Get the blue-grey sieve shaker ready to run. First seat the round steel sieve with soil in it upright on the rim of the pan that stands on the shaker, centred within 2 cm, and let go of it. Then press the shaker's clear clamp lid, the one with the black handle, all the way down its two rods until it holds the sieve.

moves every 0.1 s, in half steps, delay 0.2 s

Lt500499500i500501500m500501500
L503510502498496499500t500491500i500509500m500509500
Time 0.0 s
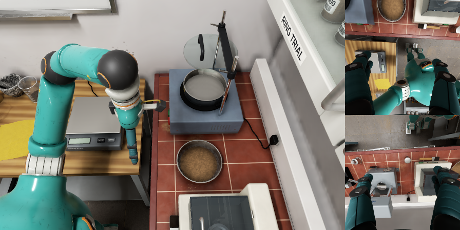C557 R485627203500600500498500600126t500425646i512574647m488574647e434605243 L479627322501600500501500400126t500575645i512426647m488426647e426605362

L507528508497488498500t500488500i500512500m500512500e503520525
L513546515494478495500t500489500i500511500m500511500e508536542
L518558519492472491500t500492500i500511500m500511500e505542549
L520566520492468491500t500493500i500511500m500511500e501546551
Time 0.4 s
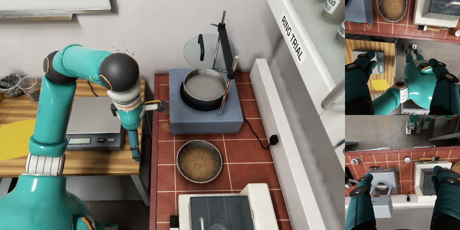C557 R485627203500600500498500600126t500425646i512574647m488574647e434605243 L480631323502600499507498400112t500565646i512436647m488436647e426607364

L520568520490466490500t500494500i500511500m500511500e496546550
L520572520490464490500t500494500i500511500m500511500e492546547
L521572522490466490500t500494500i500511500m500511500e490546543
L521574522491466493500t500493500i500511500m500511500e491548541
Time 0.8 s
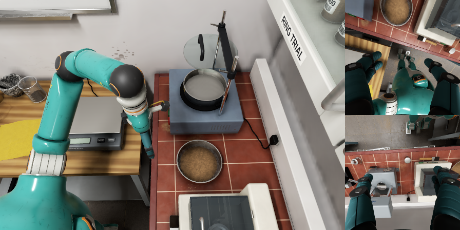C557 R485627203500600500498500600126t500425646i512574647m488574647e433605243 L485647328511599492533489406088t500556646i512451647m488451647e426619378

L522570520490466490500t500492500i500511500m500511500
L521570519490464490500t500491500i500512500m500512500
L520574520490464490500t500491500i500511500m500511500
L521572522490466490500t500491500i500505500m500505500
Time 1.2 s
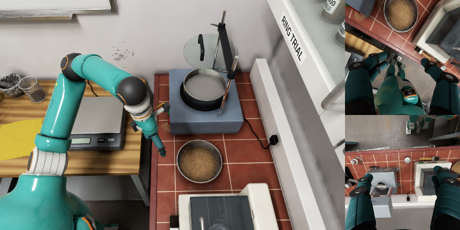C557 R485627203500600500498500600126t500425646i512574647m488574647e433605243 L489661332519598489552481417069t500548646i512462647m488462647e424626384

L521572522490466490500t500490500i500504500m500504500
L520572520490466490500t500488500
L520572520490466490500t500497499i500505499m500505499
L520572520492464491500t500489497i500511497m500511497
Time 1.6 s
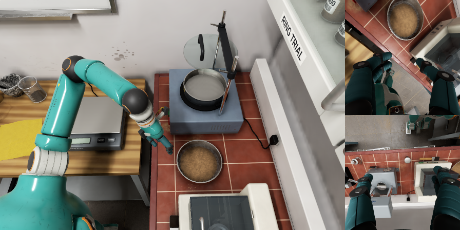C557 R485627203500600500498500600126t500425646i512574647m488574647e434605243 L495678337530595488572469437047t500534646i512471647m488471647e420636391

L522572520492464491500t500495499i500503499m500503499
L523572520490466490500t500488498i500506499m500506499
L520572520490466490500t500502501i500495501m500495501
L520572520490466490500i500495501m500495501
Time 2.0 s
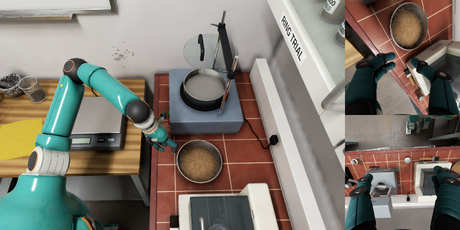C557 R485627203500600500498500600126t500425646i512574647m488574647e433605243 L499692340538592490582462457033t500527644i512477645m488477645e418640393

L520572520490466490500e503506500
L519570517492468491500e507502501
L519566515492472491500
L513564513495478494500
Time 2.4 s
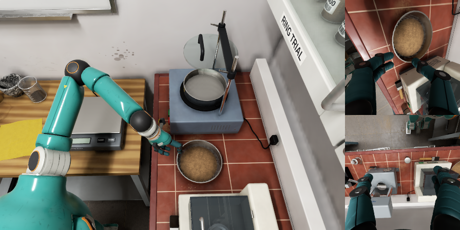C557 R485627203500600500498500600126t500425646i512574647m488574647e434605243 L504709345547588495587453484039t500529645i512473646m488473646e418643394

L507554508498486496500
L502538504498494499500
L502524501498498499500
L502512501
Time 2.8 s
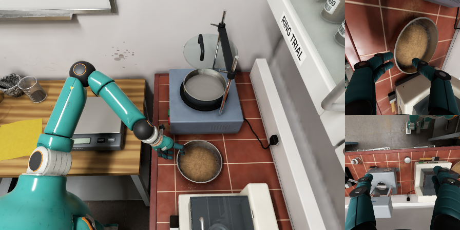C557 R485627203500600500498500600126t500425646i512574647m488574647e434605243 L506720347550587498587450495039t500529645i512473646m488473646e422644394

hold
hold
L500502500
L501516498
L500534497t500496500i500504500m500504500
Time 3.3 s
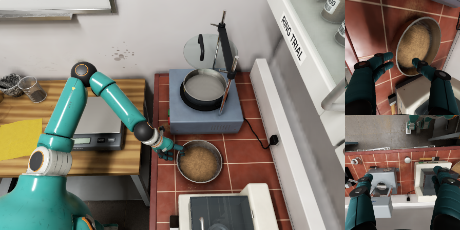C557 R485627203500600500498500600126t500425646i512574647m488574647e434605243 L506722347550586497586450496039t500529645i512473646m488473646e423645394

L500548497
L497554498t500492500i500508500m500508500
L496548499t500496500i500504500m500504500
L494538501t500496500i500504500m500504500
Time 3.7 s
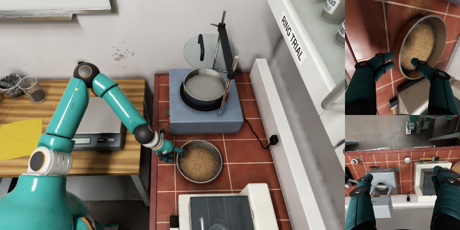C557 R485627203500600500498500600126t500425646i512574647m488574647e434605243 L506730346550587497586450495033t500526645i512476646m488476646e427646393

L494524501i500501500m500501500
L497514500t500494498i500504499m500504499
L497506500t500485495i500510497m500510497
Lt500478490i500516494m500516494
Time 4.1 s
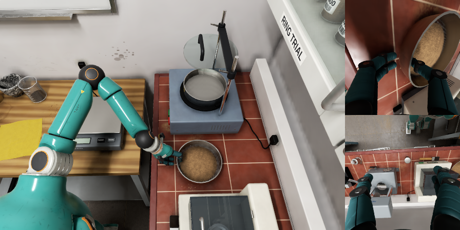C557 R485627203500600500498500600126t500425646i512574647m488574647e434605243 L505737346550587497586450496025t500522645i512480646m488480646e429648393

Lt500480490i500515494m500515494
Lt500486494i500510497m500511496
Lt500484493i500509498m500514495
L502498501i500509497
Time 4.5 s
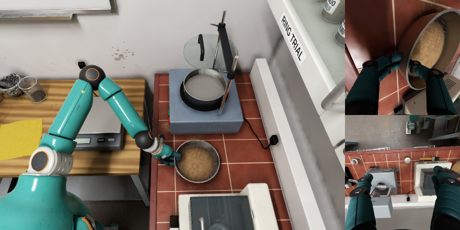C557 R485627203500600500498500600126t500425646i512574647m488574647e434605243 L504738346550587497587450495004t500511642i512491642m488487644e429648393

L502488501t500483491i500510496m500515494
L500474500t500482491i500511496m500516494
L501458498
L500454497i500513495m500513495
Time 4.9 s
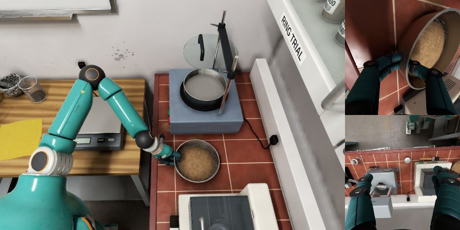C557 R485627203500600500498500600126t500425646i512574647m488574647e434605243 L504737346549587497587451496004t500510642i512491643m488487645e429648393

L500464500
L500474500t500482491i500515494
hold
hold
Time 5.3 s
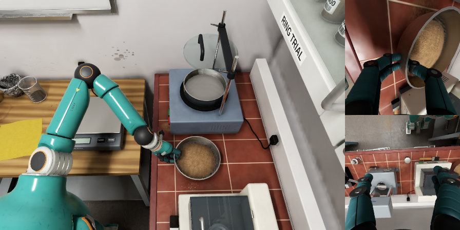C557 R485627203500600500498500600126t500425646i512574647m488574647e434605243 L504729346549587497587451496002t500510643i512490644m488490644e424646394

L500498500501500496500
hold
hold
L499472502500496497500
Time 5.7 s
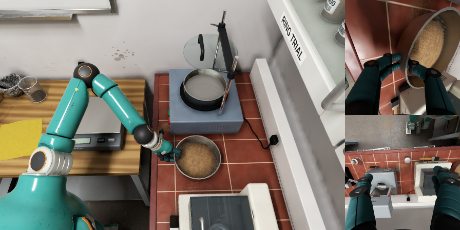C557 R485627203500600500498500600126t500425646i512574647m488574647e434605243 L504728346550587498587450495002t500509643i512490645m488490644e424646394

L498446503500490497500
L496422505500486497500
L495412509500484497500t500481489i500517492m500515494
L496404515500482497500
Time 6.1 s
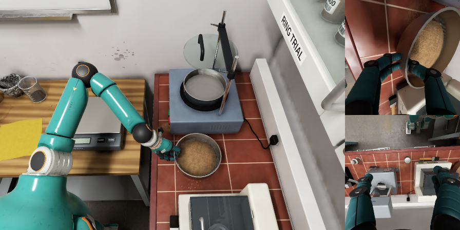C557 R485627203500600500498500600126t500425646i512574647m488574647e434605243 L504722347550587499586450498002t500509643i512490645m488490644e422646394

L496402522498480499500
L493404532498480499500
L489410544501480498500
L486422557501480498500
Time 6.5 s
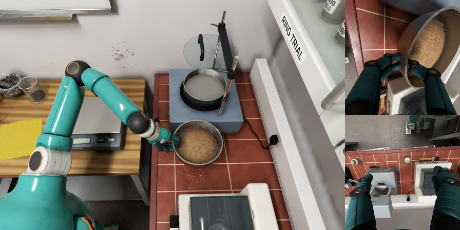C557 R485627203500600500498500600126t500425646i512574647m488574647e434605243 L503703350550587505586450510002t500509644i512491645m488491645e417644395

L486436570500478497500
L486456580500478497500
L487470589501478498500
L493484594501478498500
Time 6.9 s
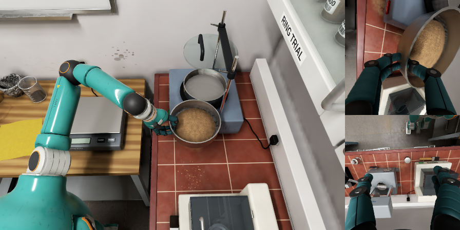C557 R485627203500600500498500600126t500425646i512574647m488574647e434605243 L501685364548587513583450525002t500509644i512491645m488491645e409646397

L503494598501478498500
L517500596501478498500
L530500592502480497500
L544502580502482497500
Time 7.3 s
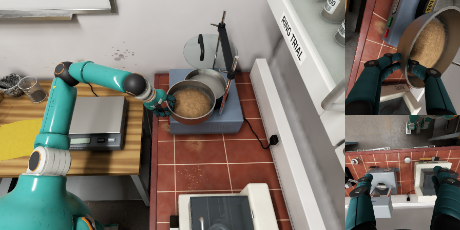C557 R485627203500600500498500600126t500425646i512574647m488574647e434605243 L500682385545587520578451538002t500509644i512491645m488491645e405649398

L553504569502482497500
L557504557502486497500e551474484
L556504546502490497500
L549500535502494497500
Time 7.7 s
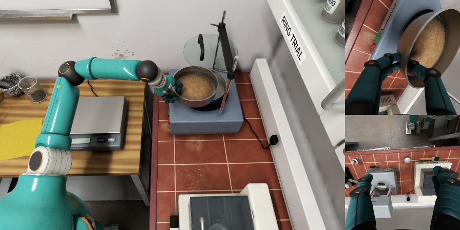C557 R485627203500600500498500600126t500425646i512574647m488574647e433605243 L510684402542587526572451548001t500509644i512491645m488491645e413645396

L538506527503496500500
L527502518t500480488m500513494
L517498511
L508498503
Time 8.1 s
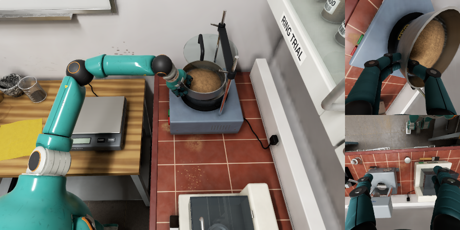C557 R485627203500600500498500600126t500425646i512574647m488574647e433605243 L520685410540587529570451551001t500509644i512491645m488491645e422642393

hold
L500498500
hold
hold
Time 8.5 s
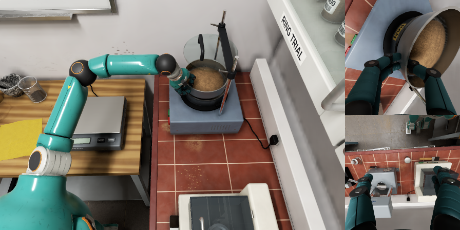C557 R485627203500600500498500600126t500425646i512574647m488574647e433605243 L521685410540587529570450551001t500509644i512491645m488491645e423642392

L501500498
L504504498
L504508498
L503508500500500500500
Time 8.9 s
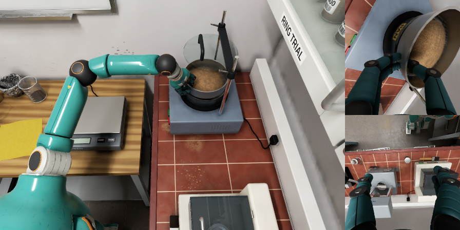C557 R485627203500600500498500600126t500425646i512574647m488574647e433605243 L521685411540587529570450551001t500509644i512491645m488491645e423642392

L500506500
L500504500502500501500t500484492i500513494m500510496
L500502500t500495498i500504499m500503499
L501502498t500501500i500499500m500499500
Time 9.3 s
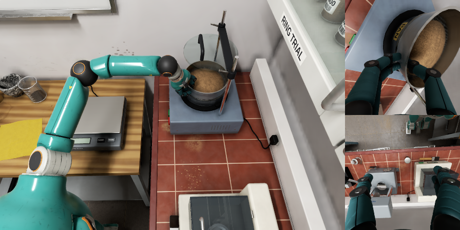C557 R485627203500600500498500600126t500425646i512574647m488574647e433605243 L522687411539587529571452551002t500510644i512491645m488491645e424642392

Lt500502500i500498500m500498500
Lt500503500i500497500m500497500
Lt500503499i500495500m500495500
L499500502t500511500i500489501m500489501
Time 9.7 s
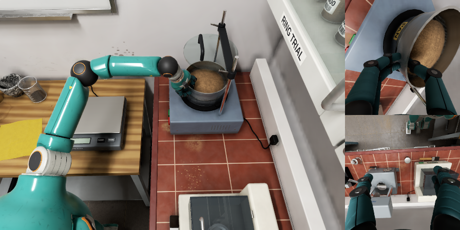C557 R485627203500600500498500600126t500425646i512574647m488574647e433605243 L522688410539587529571451551006t500512644i512490645m488489645e424642392

Lt500511501i500489501m500490501
Li500492501m500492501
Lt500504501i500496501
L500488500i500498501
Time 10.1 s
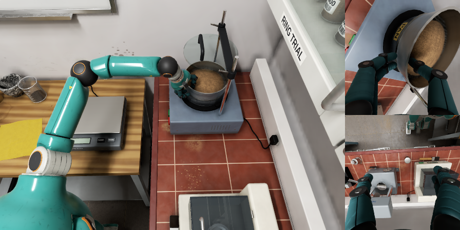C557 R485627203500600500498500600126t500425646i512574647m488574647e434605243 L522688411540587529571451551027t500523645i512478646m488479646e424642392

L498472499
L491456493m500499500
L480448487500500497500
L463444476502500494500
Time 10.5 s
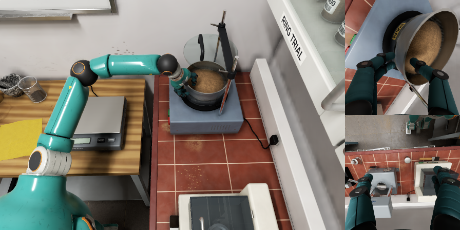C557 R485627203500600500498500600126t500425646i512574647m488574647e434605243 L521682410540587529571451551031t500525645i512476647m488477646e423641392

L447442467506500492500
L442438470509504489500
L446430481508508486500
L458418498508514483500
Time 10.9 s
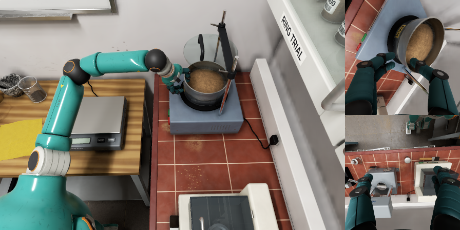C557 R485627203500600500498500600126t500425646i512574647m488574647e434605243 L513671405544584532569446549031t500525645i512476647m488476646e417642394

L472406514509518482500
L483400522510520480500
L490400525510522480500
L504402528510522480500
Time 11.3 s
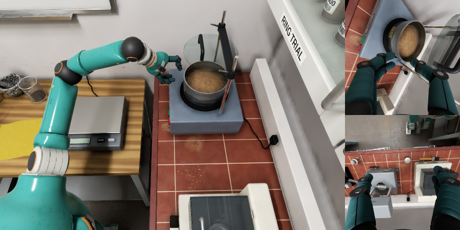C557 R485627203500600500498500600126t500425646i512574647m488574647e434605243 L505653405558575531565434537031t500525645i512476647m488476646e407646397

L521406529510520480500
L541416529509518482500
L558426530507518481500
L570444534506516482500
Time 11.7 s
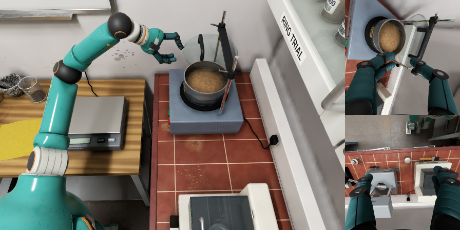C557 R485627203500600500498500600126t500425646i512574647m488574647e434605243 L509630412574562525559422521031t500525645i512476647m488476646e409642395

L575464538504516485500
L579484541504514488500e556468473
L580498544503512490500
L570510537502510491500
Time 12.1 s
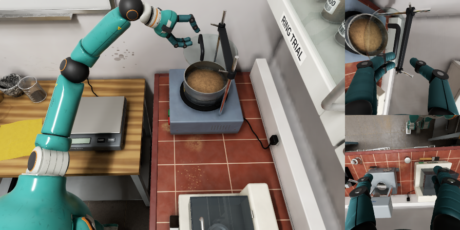C557 R485627203500600500498500600126t500425646i512574647m488574647e433605243 L523621418582554518553416513031t500525645i512476647m488476646e417637392

L556524528501508496500
L535532517
L519538507501500498500
L506548505
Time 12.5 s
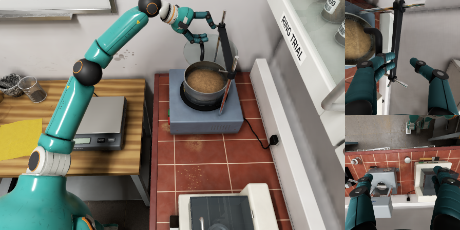C557 R485627203500600500498500600126t500425646i512574647m488574647e434605243 L537624425585551513550414508031t500525645i512476647m488476646e431633385

L502564504i500498500m500499501
L502574504m500498501
L502576504i500497500
L500576503i500496501m500497501
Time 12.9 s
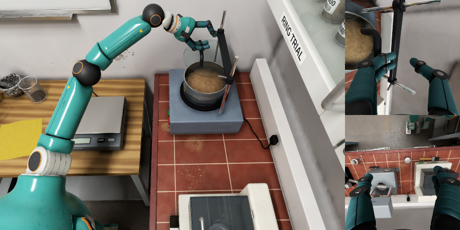C557 R485627203500600500498500600126t500425646i512574647m488574647e434605243 L538634425586550513549413508029t500525645i512479646m488478646e428638389

L499576502i500495501
L499574502
L499566502500500500500i500494501
L497554500m500497500
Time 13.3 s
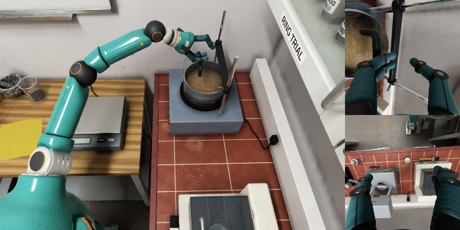C557 R485627203500600500498500600126t500425646i512574647m488574647e434605243 L539649426586550513549413508030t500525645i512478646m488477647e422643393

L497542500i500494501
L499528502i500494501
L499514502i500498500m500499500
Lm500499500
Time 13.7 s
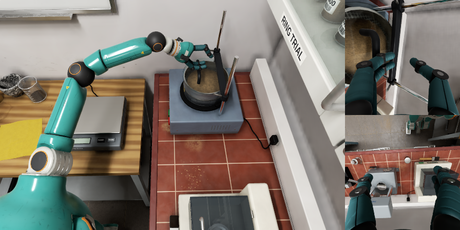C557 R485627203500600500498500600126t500425646i512574647m488574647e433605243 L539659426586549513549413508031t500525645i512476647m488476647e419646395

Li500496501m500499500
hold
Li500494501
Li500493501m500496500
L497496500m500496501
L491478498t500503500i500490502m500493501
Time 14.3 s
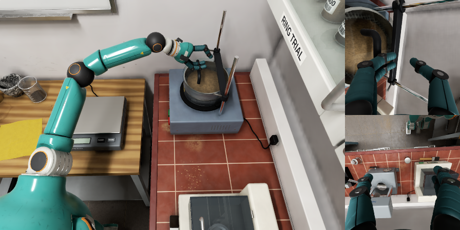C557 R485627203500600500498500600126t500425646i512574647m488574647e434605243 L538659426586550513549413508029t500525645i512479646m488478646e419646395

L476460492t500511501i500481501m500484501
L457450484t500519500i500481499m500481499
L434456477t500524500i500479499m500478500
L420466473t500525499i500478499m500476499
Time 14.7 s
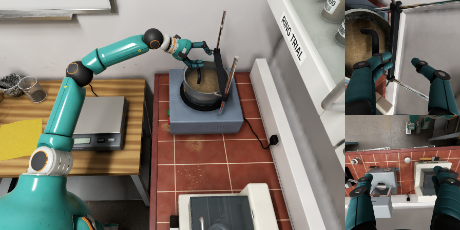C557 R485627203500600500498500600126t500425646i512574647m488574647e434605243 L535654425586550513549413508048t500531646i512465648m488467647e417646395

L409474470t500527500i500476500m500479500
L403480468t500523500i500480500m500479500e421536510
L408482469t500513500e434540507
L421486472t500506500i500492499m500490499
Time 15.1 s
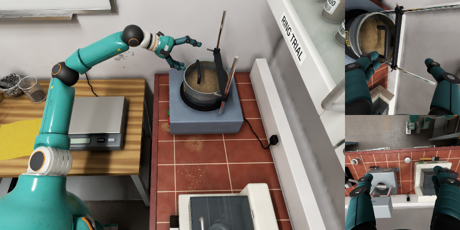C557 R485627203500600500498500600126t500425646i512574647m488574647e433605243 L517646419586550514549413508108t500563646i512437647m488440647e402649398

L442488480t500505499
L464494487t500503500i500498500m500497500
L482498494
hold
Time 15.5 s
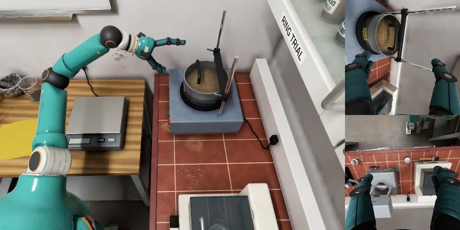C557 R485627203500600500498500600126t500425646i512574647m488574647e434605243 L502643414586549514549413508126t500575646i512426646m488427646e390656399

L500500500
hold
hold
hold
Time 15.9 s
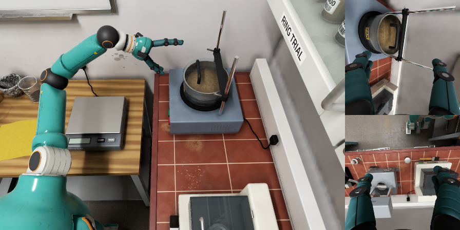C557 R485627203500600500498500600126t500425646i512574647m488574647e434605243 L500643413586550513549413508126t500575646i512426647m488426647e389656398

hold
hold
hold
hold
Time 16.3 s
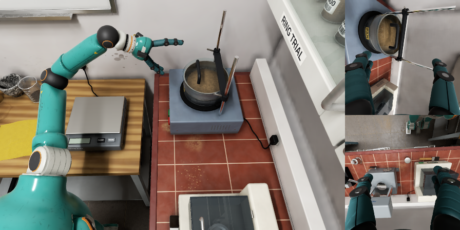C557 R485627203500600500498500600126t500425646i512574647m488574647e434605243 L501643413586550513549413508126t500575646i512426647m488426647e389656398

hold
hold
hold
hold
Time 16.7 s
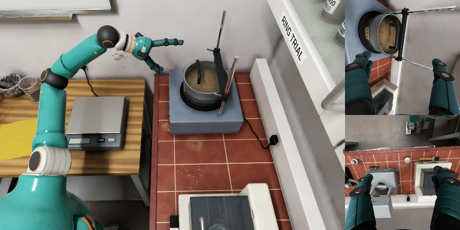C557 R485627203500600500498500600126t500425646i512574647m488574647e434605243 L501643413586550513549413508126t500575646i512426647m488426647e389656398

done
